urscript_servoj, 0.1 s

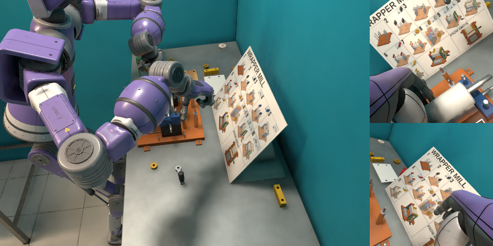R joints 88 65 -65 123 69 -65 27, 465 -180 233, -1 0 -100, 86 51 0, 72, tips 15 -12 123, 16 106 124, 6 44 74, -10 40 66. L joints 96 27 -90 128 51 -97 98, 367 4 155, -21 0 -98, -98 1 21, 33, tips 15 -22 124, 22 -70 125, 4 -71 126, -12 -71 122. Torso joints 468. Base. Camera 408 -871 878, 1 70 -71, 99 -9 -7
servoj([1.5441, 1.1403, -1.1260, 2.1527, 1.2021, -1.1392, 0.4700]) # right
rq_move(63) # right
set_thumb([0.015, -0.012, 0.123]) # right
set_index([0.016, 0.106, 0.124]) # right
set_middle([0.006, 0.044, 0.074]) # right
set_ring([-0.010, 0.040, 0.066]) # right
servoj([1.6745, 0.4755, -1.5631, 2.2419, 0.8824, -1.6908, 1.7114]) # left
rq_move(166) # left
set_thumb([0.015, -0.022, 0.124]) # left
set_index([0.022, -0.070, 0.125]) # left
set_middle([0.004, -0.071, 0.126]) # left
set_ring([-0.012, -0.071, 0.122]) # left
set_torso([0.468])
set_base([0.000, 0.000, 0.0000])

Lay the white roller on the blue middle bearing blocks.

set_index([0.016, 0.106, 0.123]) # right
set_ring([-0.010, 0.040, 0.067]) # right
servoj([1.6715, 0.4753, -1.5648, 2.2433, 0.8792, -1.6910, 1.7127]) # left
rq_move(206) # left
set_thumb([0.015, -0.056, 0.111]) # left
set_index([0.021, -0.051, 0.119]) # left
set_middle([0.004, -0.060, 0.121]) # left
set_ring([-0.012, -0.065, 0.121]) # left
set_base([0.000, 0.000, 0.0001])
